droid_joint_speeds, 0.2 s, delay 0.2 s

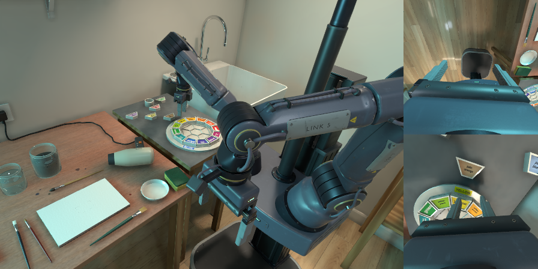R joints 43 37 -76 101 52 58 -76, 25 -611 64, 0 1 -100, -86 -51 0, 44. L joints -26 18 -3 92 -18 78 27, 428 126 279, 0 0 -100, 0 -100 0, 110. Torso joints 457. Base. Camera 715 363 720, -55 -63 -55, -79 60 10

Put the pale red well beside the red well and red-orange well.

[0.59, 0.32, 0.51, -1.25, -0.19, 0.42, -1.08, 0.60, 0.00, 0.00, 0.00, -0.01, 0.00, 0.01, 0.00, 0.00, -0.003, 0.000, 0.000, 0.00]
